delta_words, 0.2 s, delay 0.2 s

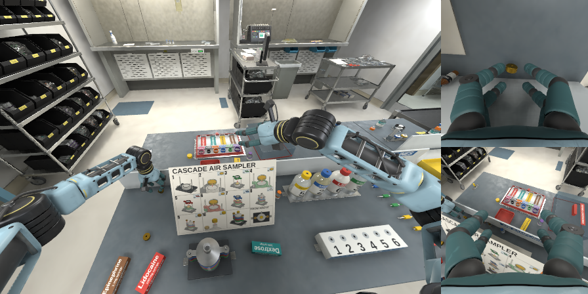R 110 318 417, -41 58 70, 86 0 51, 83, tips 19 -50 131, 19 49 131, -19 49 131, -19 -49 131. L -314 628 401, 0 100 3, -99 0 -15, 29, tips 18 23 131, 19 -22 131, -19 -22 131, -19 22 131. Base. Camera 699, 0 68 74, 100 0 0

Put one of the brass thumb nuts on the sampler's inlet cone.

R up 1 near 1 close 1t500500500i500500500m500500500r500500500 L right 2 down 4 away 1 tipaway 21 cw 3 tipleft 2 open 8t500504500i500496500m500496500r500505500 B500500500
